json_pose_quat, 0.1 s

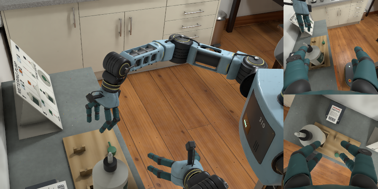R 609 -97 306, 26 25 -93, 70 -71 0, 48, tips 19 -32 131, 19 32 131, -19 32 131, -19 -31 131. L 384 103 362, 22 -81 -54, -98 -18 -12, 112, tips 19 66 131, 19 -66 131, -19 -66 131, -19 66 131. Base. Camera 535 653 1092, -6 -75 -66, -100 3 6
{"right": {"position": [0.609, -0.097, 0.306], "rotation": [0.071, -0.910, -0.372, -0.169], "gripper": 0.048, "thumb": [0.019, -0.032, 0.131], "index": [0.019, 0.032, 0.131], "middle": [-0.019, 0.032, 0.131], "ring": [-0.019, -0.031, 0.131]}, "left": {"position": [0.384, 0.103, 0.362], "rotation": [0.266, 0.657, -0.581, 0.400], "gripper": 0.112, "thumb": [0.019, 0.066, 0.131], "index": [0.019, -0.066, 0.131], "middle": [-0.019, -0.066, 0.131], "ring": [-0.019, 0.066, 0.131]}, "base": [0.000, 0.000, 0.000]}

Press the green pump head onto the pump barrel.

{"right": {"position": [0.607, -0.133, 0.288], "rotation": [0.114, -0.867, -0.428, -0.230], "index": [0.019, 0.033, 0.132], "middle": [-0.019, 0.032, 0.132], "ring": [-0.019, -0.032, 0.131]}, "left": {"rotation": [0.265, 0.657, -0.581, 0.400]}}
